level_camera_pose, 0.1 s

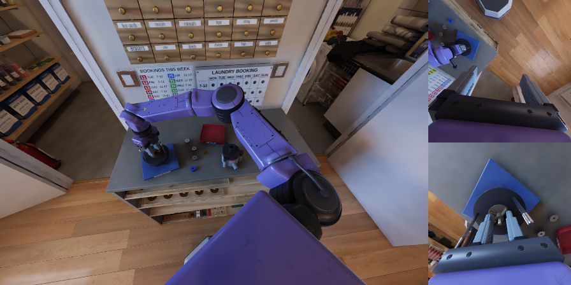R -280 537 396, 0 100 0, 38 0 93, 31. L -445 146 189, 0 100 0, -77 0 -64, 94. Base. Head -40 50. Camera 630, 0 77 64, 100 0 0
R430634349500600500538500593031 L389537297500600500423500436094 B500500500 E500500

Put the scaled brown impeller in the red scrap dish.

R430625349500600500538500593000
